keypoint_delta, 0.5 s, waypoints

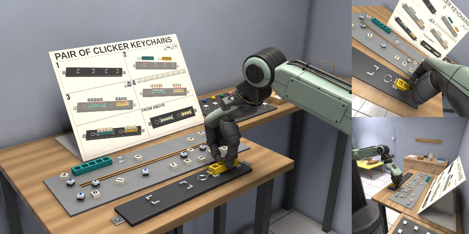R 115 447 824, 8 99 -11, -55 14 83, 6, tips 20 39 148, 21 75 150, 8 53 76, -14 51 67. Base. Camera 486, 0 38 93, 100 0 0

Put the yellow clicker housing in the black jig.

R511503487478505527485498517t501511497i502489497m500500500r500500500 B500500500
